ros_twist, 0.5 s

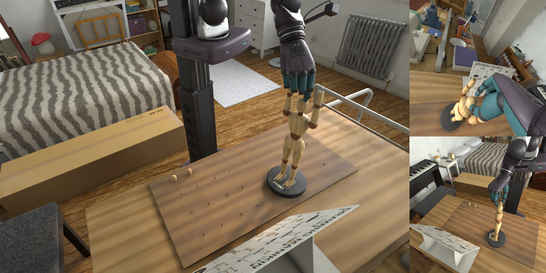R 564 -222 380, 13 11 -99, 64 -77 0, 12, tips 15 27 124, 16 65 126, 7 43 74, -10 40 66, -22 39 59. Base. Camera 763 -793 721, -55 53 -64, 74 67 -8

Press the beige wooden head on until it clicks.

twist: {linear: {x: 0.000, y: 0.000, z: 0.000}, angular: {x: 0.00, y: 0.00, z: 0.00}}
gripper: {position: 0.000}
thumb: {thumb_x: 0.000, thumb_y: 0.014, thumb_z: 0.000}
index: {index_x: 0.002, index_y: -0.019, index_z: 0.000}
middle: {middle_x: 0.000, middle_y: 0.000, middle_z: 0.000}
ring: {ring_x: 0.000, ring_y: 0.000, ring_z: 0.000}
little: {little_x: 0.000, little_y: 0.000, little_z: 0.000}
cmd_vel: {linear: {x: 0.000, y: 0.000}, angular: {z: 0.000}}
